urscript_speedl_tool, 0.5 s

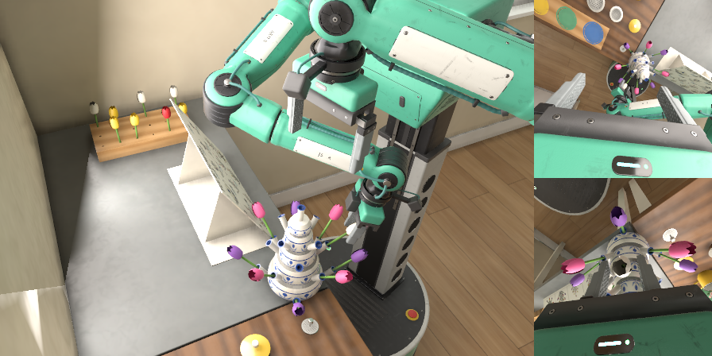R 215 861 734, -25 97 2, -2 2 -100, 42. L 93 443 544, -1 100 0, -68 -1 73, 110. Base. Camera 1862, 1 69 73, 100 -2 0

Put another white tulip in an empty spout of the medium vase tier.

speedl(in_tool([-0.001, -0.001, -0.064, 0.00, 0.00, 0.00]), a=5) # right
rq_move(159) # right
speedl(in_tool([0.000, 0.000, 0.000, 0.00, 0.00, 0.00]), a=5) # left
rq_move(0) # left
set_base([0.000, 0.000, 0.000])
